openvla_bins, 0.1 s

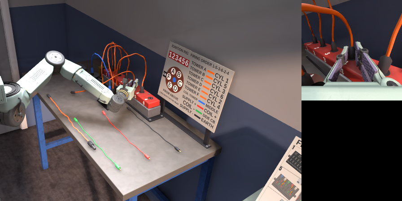R -98 -99 1749, 31 -46 83, 95 21 -24, 18. Base. Camera 909, 7 -87 -50

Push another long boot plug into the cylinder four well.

128 128 128 128 128 128 0 128 128 128
